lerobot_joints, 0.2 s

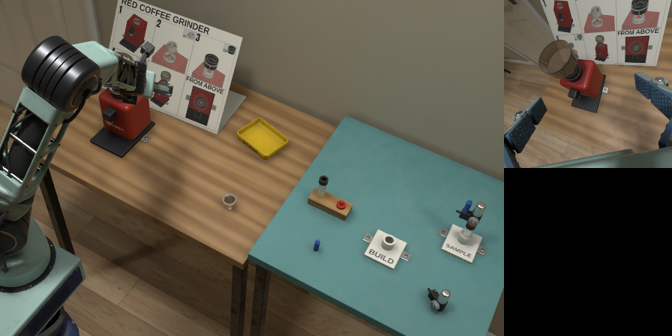R joints 54 25 56 126 59 11 94, 557 86 1079, 56 43 -71, 45 -87 -17, 138. Torso joints 418. Base. Camera -372 -720 2177, 58 29 -76, 49 -87 4
{"j1.pos": 53.9, "j2.pos": 24.7, "j3.pos": 56.1, "j4.pos": 126.1, "j5.pos": 59.5, "j6.pos": 10.6, "j7.pos": 93.7, "grip.pos": 100, "t1.pos": 417.7, "forward.pos": 0.0, "left.pos": 0.0, "turn_left.pos": 0.0}

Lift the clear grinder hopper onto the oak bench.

{"j1.pos": 46.8, "j2.pos": 26.7, "j3.pos": 58.4, "j4.pos": 125.8, "j5.pos": 61.9, "j6.pos": -2.3, "j7.pos": 95.5, "grip.pos": 100, "t1.pos": 417.4, "forward.pos": -0.1, "left.pos": -0.2, "turn_left.pos": 0.0}
